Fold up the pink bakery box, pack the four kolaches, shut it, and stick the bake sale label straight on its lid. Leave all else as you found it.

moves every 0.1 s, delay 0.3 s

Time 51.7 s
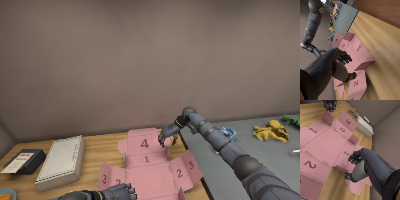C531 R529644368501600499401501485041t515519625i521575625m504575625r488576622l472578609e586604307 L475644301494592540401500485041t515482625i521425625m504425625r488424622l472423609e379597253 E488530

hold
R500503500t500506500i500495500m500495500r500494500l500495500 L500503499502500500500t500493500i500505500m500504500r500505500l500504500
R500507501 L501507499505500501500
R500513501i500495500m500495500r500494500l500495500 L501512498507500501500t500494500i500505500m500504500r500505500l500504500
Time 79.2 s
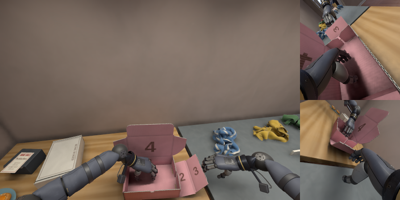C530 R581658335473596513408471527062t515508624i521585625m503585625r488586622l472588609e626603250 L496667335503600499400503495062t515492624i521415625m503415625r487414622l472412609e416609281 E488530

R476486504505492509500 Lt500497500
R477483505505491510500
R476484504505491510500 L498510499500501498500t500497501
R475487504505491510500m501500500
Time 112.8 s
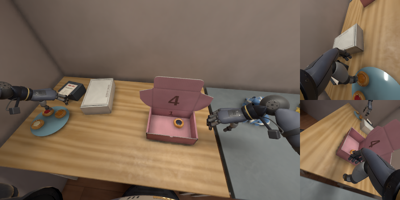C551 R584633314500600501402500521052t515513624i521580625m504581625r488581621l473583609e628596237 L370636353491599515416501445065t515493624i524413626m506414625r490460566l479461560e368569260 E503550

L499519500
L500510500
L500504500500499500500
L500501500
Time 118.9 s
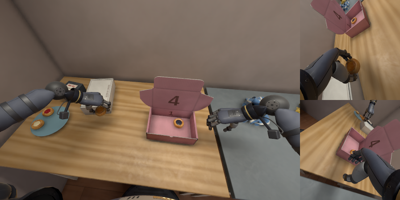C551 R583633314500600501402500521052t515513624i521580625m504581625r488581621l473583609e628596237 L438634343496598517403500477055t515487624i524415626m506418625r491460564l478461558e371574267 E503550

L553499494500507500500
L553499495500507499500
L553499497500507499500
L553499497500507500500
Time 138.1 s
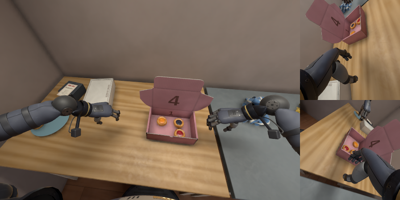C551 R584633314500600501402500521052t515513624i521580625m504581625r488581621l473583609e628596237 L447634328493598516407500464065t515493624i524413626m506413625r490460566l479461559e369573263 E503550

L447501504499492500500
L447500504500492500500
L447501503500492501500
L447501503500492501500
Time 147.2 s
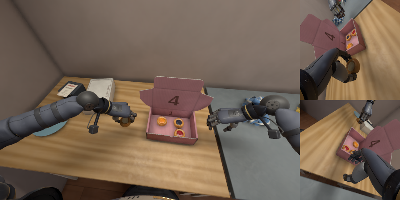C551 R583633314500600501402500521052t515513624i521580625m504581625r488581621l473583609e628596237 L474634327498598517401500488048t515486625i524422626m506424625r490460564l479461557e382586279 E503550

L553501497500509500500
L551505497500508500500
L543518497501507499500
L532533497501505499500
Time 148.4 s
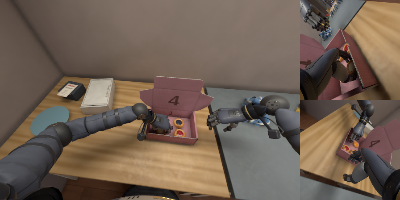C551 R584633314500600501402500521052t515513624i521580625m504581625r488581621l473583609e628596237 L518657324502598517401500512048t515486625i524422626m506424625r490460564l479461557e419607295 E503550

Lt500497500
hold
hold
Li500502500m500502500
Lt500497499
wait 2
Lt500502500i500498500m500497500r500500501l500500501
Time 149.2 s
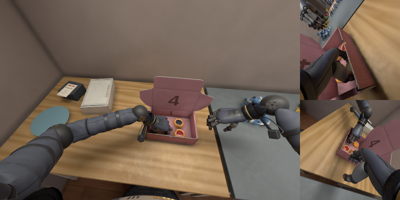C551 R583633314500600501402500521052t515513624i521580625m504581625r488581621l473583609e628596237 L518660324502598517401500513047t515485625i524423626m506424625r490460564l479461557e419607294 E503550

Lt500506501i500493500m500492500r500500502l500500502
Lt500508500i500491499m500490499
Lt500506500i500492500m500492500
Li500496500m500496500
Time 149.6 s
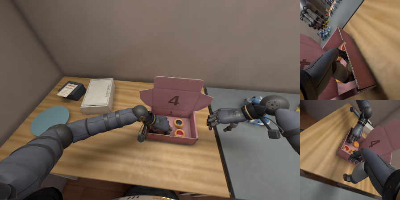C551 R583633314500600501402500521052t515513624i521580625m504581625r488581621l473583609e628596237 L518660324502598517401500512046t515485624i524423626m506424626r490460564l479461557e419607294 E503550

Lt500501500
Li500501500
hold
hold
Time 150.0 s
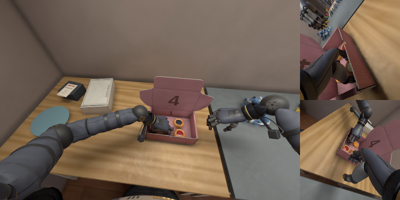C551 R583633314500600501402500521052t515513624i521580625m504581625r488581621l473583609e628596237 L518660324502598517401500512064t515493625i524413626m506414625r490460566l479461559e419607294 E503550

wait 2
L500497500
L500492500
L499484500
L499475500
L497467501e495485511
L494461503
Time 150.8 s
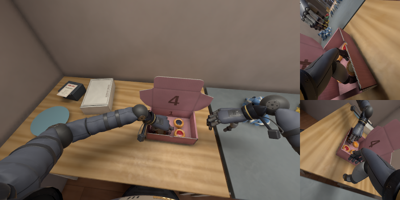C551 R583633314500600501402500521052t515513624i521580625m504581625r488581621l473583609e628596237 L518658324502598517401500512064t515493624i524414626m506413625r490460566l479461559e419607295 E503550

L492460504
L492466503
L493475502
L495485502
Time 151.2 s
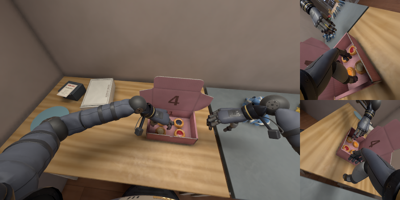C551 R583633314500600501402500521052t515513624i521580625m504581625r488581621l473583609e628596237 L516643325502598518401500512064t515493624i524414626m506413625r490460566l479461559e416601299 E503550

L498492501
hold
hold
hold
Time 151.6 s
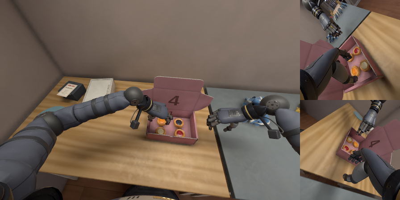C551 R583633314500600501402500521052t515513624i521580625m504581625r488581621l473583609e628596237 L513633326502598517401500512064t515493624i524414626m506413625r490460566l479461559e414596301 E503550

B497500500
B487500500
B472500500
B458500500
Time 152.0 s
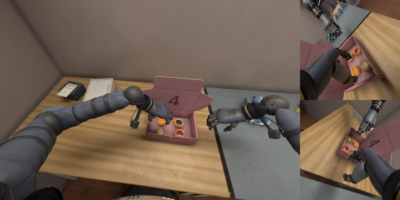C551 R583633314500600501402500521052t515513624i521580625m504581625r488581621l473583609e628596237 L513633326502598517401500512064t515493624i524414626m506413625r490460566l479461559e414596301 E503550

B449500499
B448500499
B455500500
B468500500
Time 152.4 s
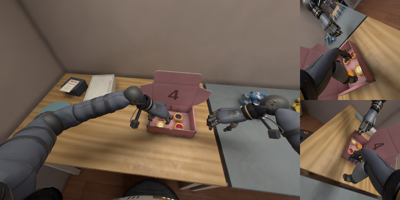C551 R583633314500600501402500521052t515513624i521580625m504581625r488581621l473583609e628596239 L513633326502599517401500512064t515493624i524414626m506413625r490460566l479461559e414596303 E503550

B485500500
hold
hold
Ri500501500 B499500500
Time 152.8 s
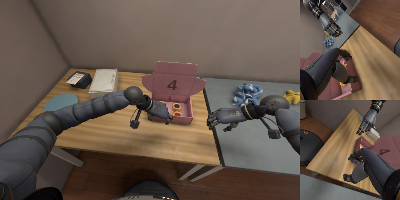C551 R583632315500600502402500521052t515513624i521580625m504581625r488581621l473583609e628596240 L513633326502598518401500512064t515493624i524414626m506413625r490460566l479461559e414596303 E503550

Rt500495501i501506501m501503501r500496499
Rt500487501i501514501m501510501r500482491l502487499
Rt500479500i502521500m502519501r502462470l505467489
Rt500480498i502519498m502521500r502465453l506459467
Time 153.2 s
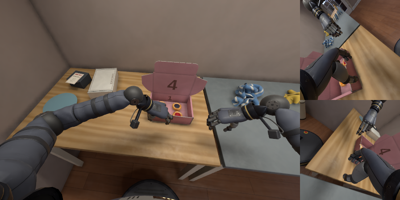C551 R583633314500600501402500521052t515513624i521581626m504581625r488581621l473583609e628596236 L513633326502599517401500512064t515493624i524414626m506413625r490460566l479461559e414596300 E503550

Rm502515499r502481460l504472455
Rr501496479l502490465
hold
Rr500500498
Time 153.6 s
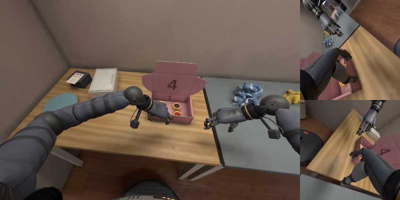C551 R583633314500600501402500521096t515491624i523604625m506602626r490540582l478542587e628596237 L513633326502598517401500512064t515493624i524414626m506413625r490460566l479461559e414596301 E503550

R499499501500501500500t500506502i500493501m500494500r500501496l500500497 Lt500494500i500505500m500507500
R497497504501503500500t500511502i500488501m500488500l500500498 L499500503t500488500i500511500m500511500
R495492507502505501500t500511501m500488500 L498500504m500507500
R493488511502508502500t500511500m500488500r500500499 L498501506499500500500t500499500i500500499m500501500
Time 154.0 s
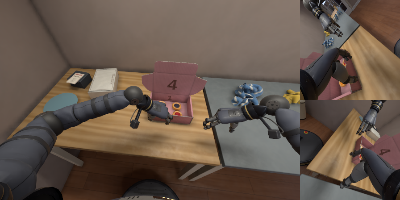C551 R583632314500600502402500521096t515488623i523604625m507606625r490540570l479539562e628596237 L513633326502598517401500512064t515493624i524414626m506413625r490460566l479461559e414596301 E503550

R490484515502511502500t500509499i500494499m500488500 L497501509t500501500i500502500m500502500
R486480519503514503500t500510500i500491500m500488500 L496501512498500500500t501500500i500503500m500502500
R484478521504516503500t500511500i500490500m500488500 L495501514498500500500r500500499l500500499
R484477521504517503500t500511500i500490500m500489500 L496502513498500500500t500498500i500501500m500502500r499500500l500500501
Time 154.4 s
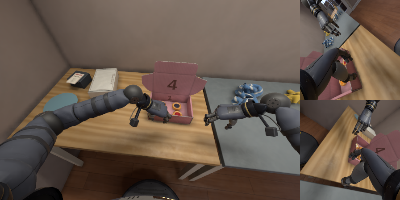C551 R581629318499600504405498531074t515502625i523592626m507590625r490540567l479539560e628596238 L513633328502599516401500513047t515484625i524422625m506421626r490460566l479461559e414596302 E503550

R484476521504517503500t500510500i500490500m500495500 L496502513498500500500t500498500i500501500l501500500
R485476522504517503500t501500500i500499500 L496502513498500501500i500499500m500501500r500500501l500500501
R485477522504517503500t501512498i500494499m499492498r500500498l500501499 L495501514498500501500
R484477522504517503500t500503500i500497500m500498500r500500499l500501500 L495501514
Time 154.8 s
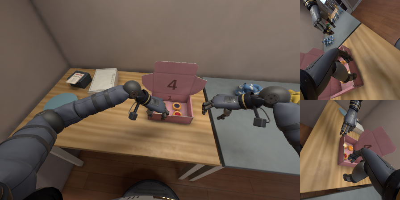C551 R575620326496600509413493549050t515514625i523581626m507577626r490540567l479539560e626598243 L511634333502599514401500512043t515483625i524425626m506424625r490460565l479461559e414595302 E503550

R484477522504517503500t500511498i500491499m500495499r500500499l500500499 L495502514499500500500
R483476521505518503500t500497501i500499500m500503501r500500501l500500501 L496502513498500500500
R484476521505518503500 L496501513498500500500
R484476522504517503500 L496501513498500500500
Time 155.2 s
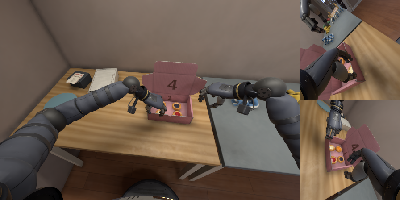C551 R568609337495599516431485571034t515523624i523573626m506571625r490540565l479540559e623600251 L509635339501599511401500513042t515482625i524425626m506425625r490460566l478461560e415594303 E503550

R484477522504517503500 L496502513498500500500
R483477522504517503500 L495502514498500500500
R483476522504517503500 L495502514
R484476522504517503500 L496501514499500501500
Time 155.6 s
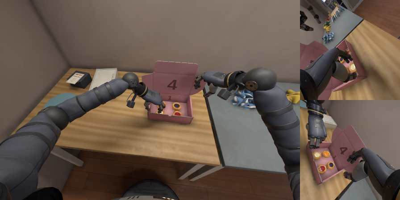C551 R561599347496597524453477585037t515521625i523572625m506573625r490540566l478539560e617602262 L507635345501600508401500513042t515482625i524425626m506425625r490460566l478461560e417593305 E503550

R484477521504517503500 L496501513498500501500
R484477521504517503500 L496502513498500500500
R483478523504517503500 L495502513498500500500
R481479525504516503500 L495502514498500501500
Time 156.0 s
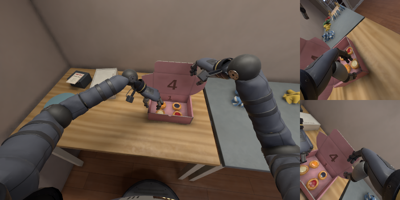C551 R555590356498596529474472592037t515520625i523572625m506573625r490540566l478539560e607602277 L506636350501600506401500513042t515482625i524425626m506425625r490460566l478461560e419592306 E503550

R479483528504515503500 L496502514
R477491532503513502500 L496501513499500500500
R477499532502509501500 L496501511498500500500
R480506527 L497501509
